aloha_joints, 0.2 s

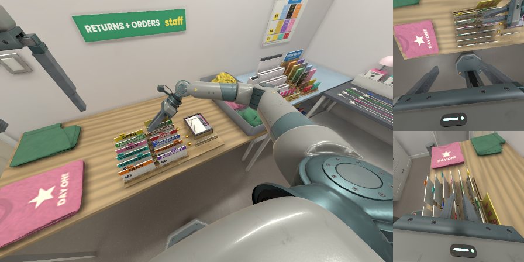R joints 72 40 -80 96 -71 51 -27, 637 -42 973, 3 76 -65, 94 -24 -24, 26. L joints 122 37 -85 112 -56 102 -100, 462 154 1279, 0 0 -100, 0 -100 0, 128. Torso joints 740. Base. Camera 126 -37 1462, 59 -31 -75, -46 -89 0
[2.136, 0.643, -1.475, 1.957, -0.978, 1.783, -1.740, 1.00, 1.254, 0.703, -1.388, 1.672, -1.241, 0.882, -0.478, 0.20, 0.740, 0.000, 0.000, 0.000]

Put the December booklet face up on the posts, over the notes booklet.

[2.136, 0.644, -1.474, 1.958, -0.978, 1.783, -1.740, 1.00, 1.322, 0.575, -1.436, 1.599, -1.335, 0.954, -0.549, 0.20, 0.740, 0.000, 0.000, 0.000]
